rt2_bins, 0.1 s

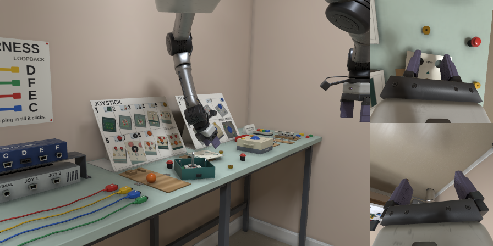R 537 87 247, 0 0 -100, 0 100 0, 94. L 147 514 66, 49 37 -79, 59 -81 -1, 45. Base. Camera -45 -825 362, 5 99 -15, 100 -5 1

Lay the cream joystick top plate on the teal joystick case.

0 128 128 128 128 128 128 0 129 128 126 128 126 128 133 128 128 128
